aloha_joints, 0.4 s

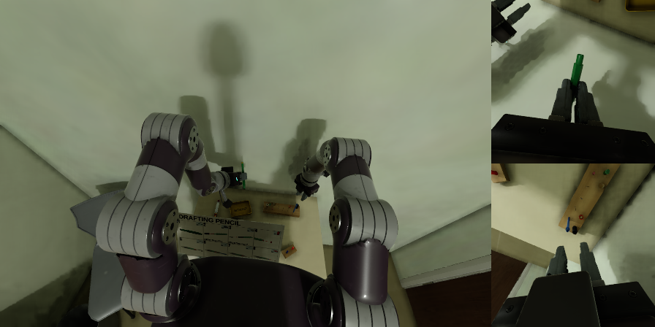R joints 1 57 19 77 0 27 -130, 511 -192 167, -1 0 -100, 77 63 0, 23. L joints 0 22 43 109 -39 -47 41, 487 83 306, 63 -47 -62, 19 87 -46, 12. Torso joints 862. Base. Camera 19 10 972, 63 8 -78, 13 -99 0
[-0.008, 0.375, 0.751, 1.897, -0.688, -0.812, 0.721, 0.12, 0.009, 0.991, 0.336, 1.340, 0.004, 0.478, -2.267, 0.25, 0.862, 0.000, 0.000, 0.000]

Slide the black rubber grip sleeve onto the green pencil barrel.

[0.136, 0.368, 0.824, 1.851, -1.109, -1.070, 0.274, 0.00, 0.008, 0.991, 0.336, 1.340, 0.003, 0.478, -2.266, 0.25, 0.862, 0.000, 0.000, 0.000]
